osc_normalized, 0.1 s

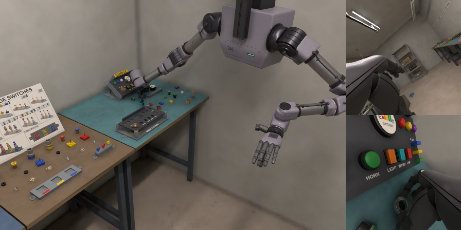R 146 -767 8, -1 1 -100, -82 -57 0, 15, tips 13 25 109, 23 67 110, 5 43 64, -12 41 57, -27 38 52. L 379 374 228, 60 22 -77, -72 -26 -64, 96, tips 15 12 123, 26 -105 124, 5 -106 125, -16 -106 122, -40 -102 103. Base. Camera 1256 893 981, -56 -67 -49, -77 64 1

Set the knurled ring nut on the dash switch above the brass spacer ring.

[-0.002, -0.006, 0.043, 0.000, 0.000, 0.000, 0.99, 0.000, 0.000, 0.000, 0.000, 0.000, 0.000, 0.000, 0.000, 0.000, 0.000, 0.000, 0.000, 0.000, 0.000, 0.000, 0.000, 0.000, 0.000, 0.000, 0.000, 0.000, -1.00, 0.000, 0.000, 0.000, 0.000, 0.000, 0.000, 0.000, 0.000, 0.000, 0.000, 0.000, 0.000, 0.000, 0.000, 0.000, 0.000, 0.000, 0.000]
